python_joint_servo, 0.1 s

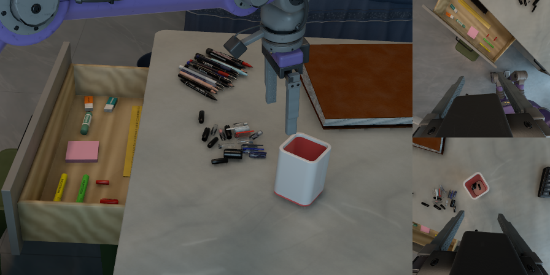R joints 7 31 85 3 68 20, 624 -247 379, 14 0 -99, -46 -89 -6, 80. L joints 11 -5 74 3 76 -11, 400 248 533, 0 0 -100, 0 -100 0, 80. Torso joints 21. Camera -150 -820 979, 59 57 -57, 72 -70 5
right.servo_j([0.118, 0.539, 1.486, 0.044, 1.184, 0.351])
right.gripper.move(0.080)
left.servo_j([0.194, -0.096, 1.298, 0.048, 1.330, -0.200])
left.gripper.move(0.080)
torso.move(0.021)

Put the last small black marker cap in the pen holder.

finish()
